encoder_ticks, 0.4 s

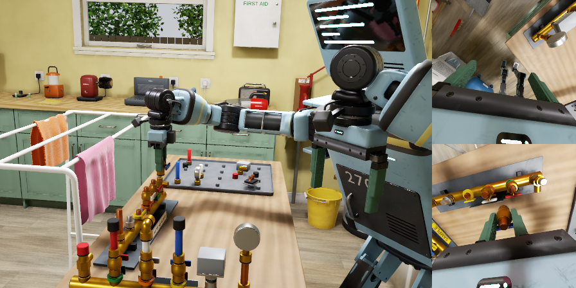R joints 111 58 -65 79 -97 109 58, 553 -448 186, -1 1 -100, -62 -79 0, 30. L joints 133 39 -72 96 -75 115 -118, 487 209 323, 0 0 -100, 0 -100 0, 110. Torso joints 385. Base. Camera 984 629 556, -49 -84 -25, -87 50 4
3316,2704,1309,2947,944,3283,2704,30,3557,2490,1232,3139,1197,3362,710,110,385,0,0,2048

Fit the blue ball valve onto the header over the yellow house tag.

3347,2531,1259,2742,897,3231,2677,18,3557,2491,1232,3141,1198,3361,710,110,386,0,0,2048
